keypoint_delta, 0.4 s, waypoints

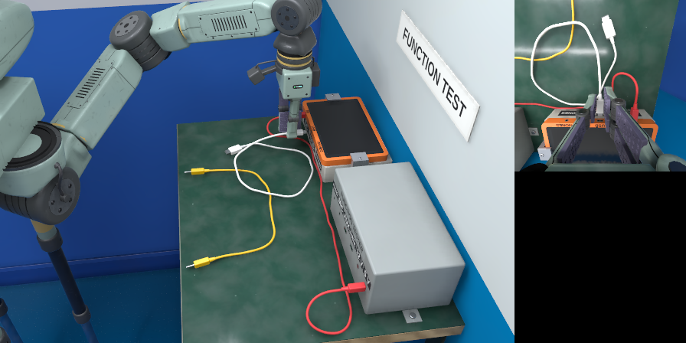R 65 623 850, 0 100 0, -14 0 99, 11. Base. Camera 685, 0 66 75, 100 0 0

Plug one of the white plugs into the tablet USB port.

R512500502499500511501500489 B500500500
